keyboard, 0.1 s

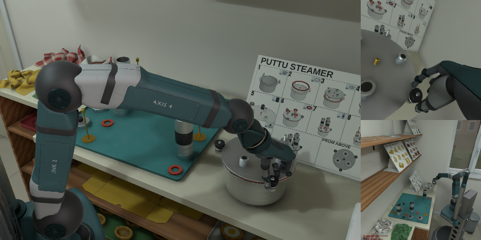R 220 650 706, 0 100 0, 99 0 13, 10, tips -1 28 125, 31 63 125, 7 44 70. Base. Camera 781, -1 56 83, 100 2 0

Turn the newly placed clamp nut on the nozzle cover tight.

> x10 thumb 5 6 -1 index -4 -7 -2
